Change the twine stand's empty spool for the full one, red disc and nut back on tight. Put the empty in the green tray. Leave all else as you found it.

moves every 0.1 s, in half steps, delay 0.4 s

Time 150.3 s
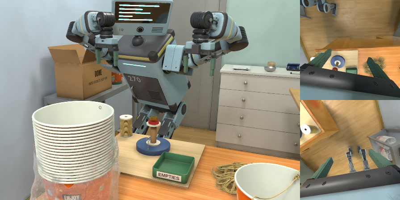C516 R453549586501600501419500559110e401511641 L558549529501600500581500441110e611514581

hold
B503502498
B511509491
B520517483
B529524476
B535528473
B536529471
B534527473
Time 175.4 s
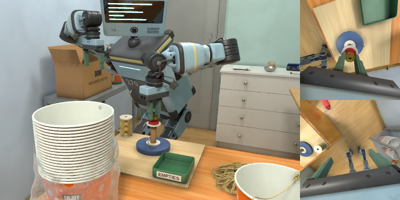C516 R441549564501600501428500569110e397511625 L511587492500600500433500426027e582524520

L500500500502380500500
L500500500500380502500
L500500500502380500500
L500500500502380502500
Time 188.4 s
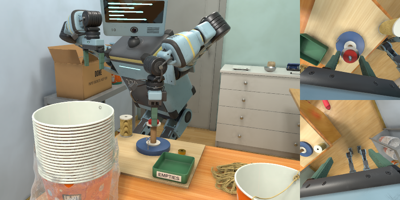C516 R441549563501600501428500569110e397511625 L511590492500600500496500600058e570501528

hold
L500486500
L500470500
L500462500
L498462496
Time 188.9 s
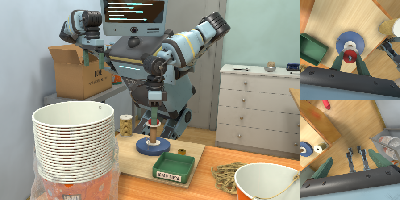C516 R441549563501600501428500569110e397511625 L511590492500600500496500600038e570501528

L489474477
L479490457
L470516434
L463540418
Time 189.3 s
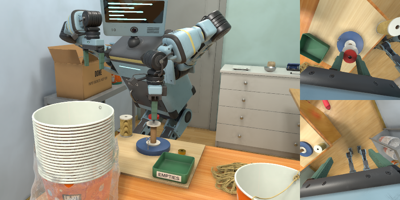C516 R441549564501600501428500569110e397511625 L511584492500600500496500600038e572500529

L463562416
L464574424
L470584436
L477592449
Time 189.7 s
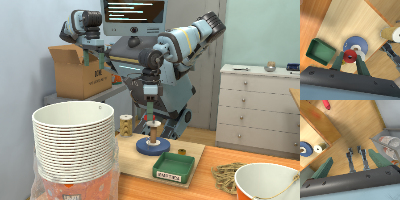C516 R441549564501600501428500569110e397511625 L506584481500600500496500600038e566501525

L486590467
L493580482
L496556494e493534486
L498534498e503526490
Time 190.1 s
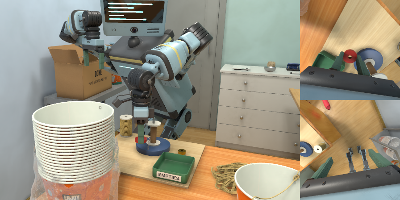C516 R441549563501600501428500569110e397511625 L499601466501600501496500600038e551511515

L500516500
hold
hold
L500500500500500500516
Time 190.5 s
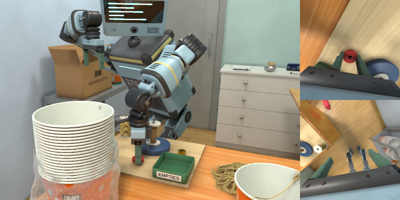C516 R441549563501600501428500569110e397511625 L497616462500600500496500600038e545521509

hold
hold
hold
hold
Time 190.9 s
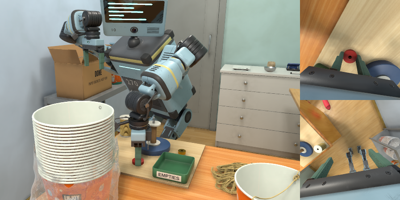C516 R441549563501600501428500569110e397511625 L497617462500600500496500600040e546523509

hold
L500484500
L500464502500500500518
L502436504
L504414506
L507400512
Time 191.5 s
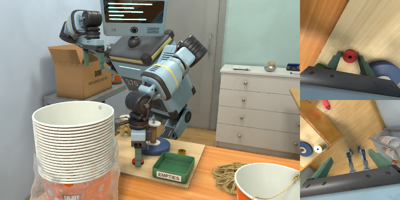C516 R441549563501600501428500569110e397511625 L497617462500600500496500600054e545523509

L511400523
L518406537
L523414551
L530430566
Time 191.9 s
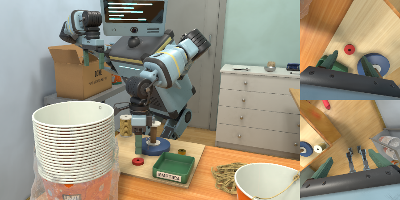C516 R441549563501600501428500569110e397511625 L498601463500600500496500600072e549517511

L535450578
L541482587
L539508584e562492536
L527528560
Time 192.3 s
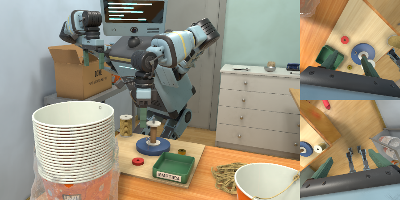C516 R441549563501600501428500569110e397511625 L502582472500600499496501600072e558507518

L512534529
L505526510
hold
hold
